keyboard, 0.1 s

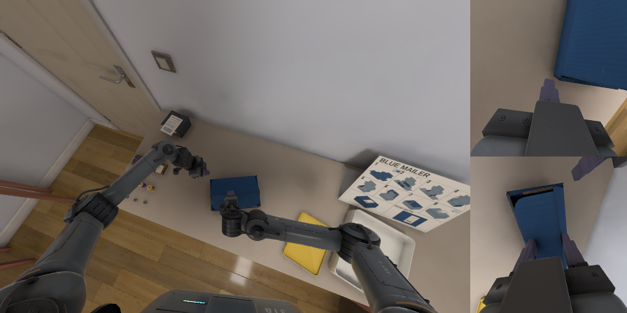R -18 787 101, -5 88 47, -8 -47 88, 53. L -149 863 246, 35 94 -4, 9 -7 -99, 0. Base. Head 5 69. Camera 1839, 0 93 36, 100 0 0

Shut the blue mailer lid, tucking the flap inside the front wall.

L> d21 f6 w1
